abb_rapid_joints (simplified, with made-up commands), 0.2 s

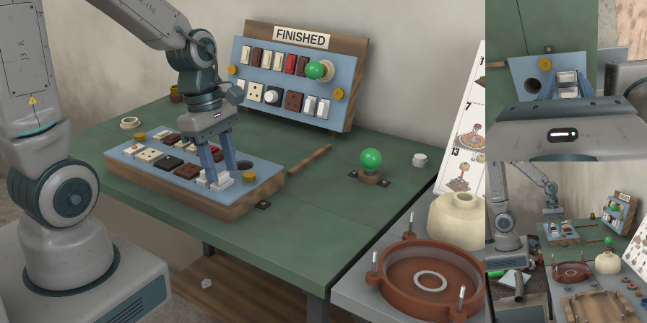R joints 4 -6 -10 140 -20 44 90, 326 -122 77, 0 -23 -97, -100 -1 0, 44. Torso joints 398. Camera -325 -735 565, 67 58 -47, 64 -77 -4
MoveAbsJ [4.1,-6.4,-10.2,140.2,-20.2,44.3,89.8], v10, fine, tool0;
g_MoveTo 43.8;
Set_torso [398.4];

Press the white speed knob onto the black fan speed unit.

MoveAbsJ [4.7,-4.5,-11.5,133.8,-18.4,48.2,85.6], v200, fine, tool0;
